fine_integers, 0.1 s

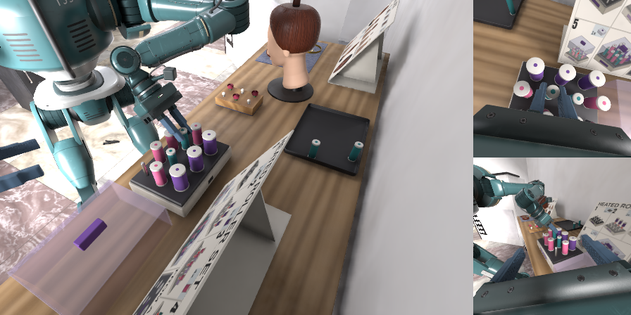R 424 -114 216, -6 99 -9, 98 8 21, 110. L 418 183 128, 56 30 -78, 47 -88 0, 22. Base. Camera 897 32 550, -57 38 -73, 55 83 0
42405,-11399,21572,-11058,-14568,-12701,11000,41762,18299,12813,-27323,-6761,-9681,2218,0,0,0

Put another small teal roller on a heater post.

42405,-11395,21575,-11056,-14569,-12701,11000,41724,18273,10894,-27320,-6767,-9683,1425,-1,-13,0
